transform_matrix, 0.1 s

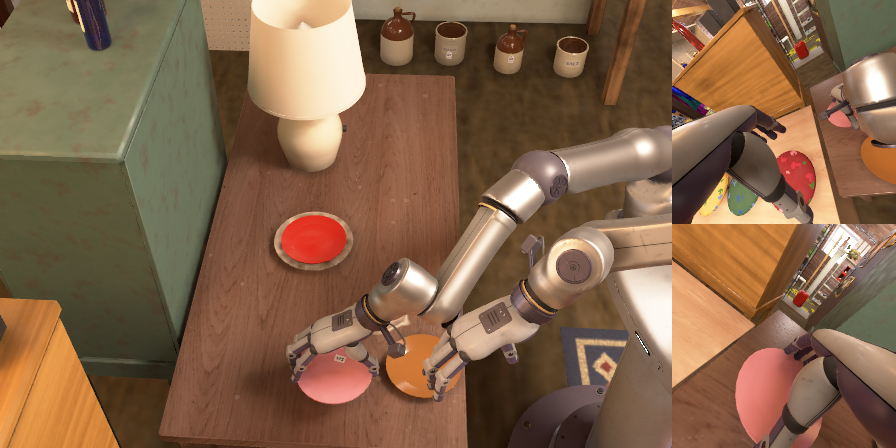R 729 77 59, 5 3 -100, 99 -13 5, 106, tips 17 -22 129, 29 119 135, 6 120 135, -18 118 133. L 538 245 284, 0 0 -100, -99 -11 0, 106, tips 17 12 136, 28 -115 137, 5 -116 138, -18 -116 134. Camera 802 874 1286, -8 -68 -72, -99 14 -3
right matrix: 0.132 0.990 0.054 0.729 0.991 -0.134 0.029 0.077 0.036 0.050 -0.998 0.059; gripper: 0.106; thumb: 0.017 -0.022 0.129; index: 0.029 0.119 0.135; middle: 0.006 0.120 0.135; ring: -0.018 0.118 0.133
left matrix: 0.114 -0.993 0.004 0.538 -0.993 -0.114 0.001 0.245 -0.001 -0.004 -1.000 0.284; gripper: 0.106; thumb: 0.017 0.012 0.136; index: 0.028 -0.115 0.137; middle: 0.005 -0.116 0.138; ring: -0.018 -0.116 0.134

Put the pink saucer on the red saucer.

right matrix: 0.132 0.990 0.054 0.728 0.991 -0.134 0.029 0.067 0.036 0.050 -0.998 0.072; thumb: 0.015 -0.018 0.131; index: 0.029 0.112 0.137; middle: 0.005 0.116 0.136; ring: -0.018 0.115 0.134
